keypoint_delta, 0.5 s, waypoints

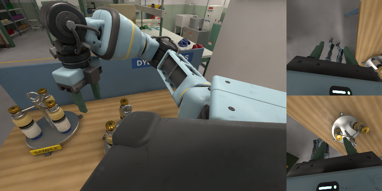R -159 249 293, 0 100 1, 33 -1 94, 56. L -389 267 -189, 0 100 -1, 11 1 99, 64. Base. Head -66 38. Camera 583, 0 61 79, 100 0 0

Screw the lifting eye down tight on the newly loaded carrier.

R488498492499499500499500500 L501500500 B500500500
